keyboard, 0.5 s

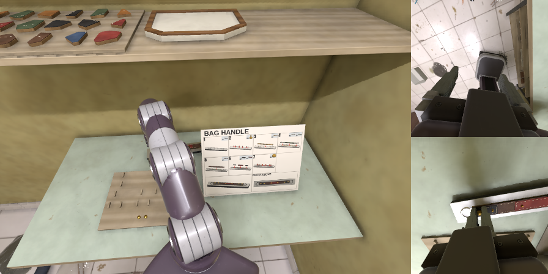R -234 747 622, 0 100 0, 98 0 18, 12. L -491 607 -82, 0 100 0, 44 0 90, 94. Base. Head -64 47. Camera 789, 0 73 69, 100 0 0

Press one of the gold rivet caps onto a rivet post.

R> r2 z14
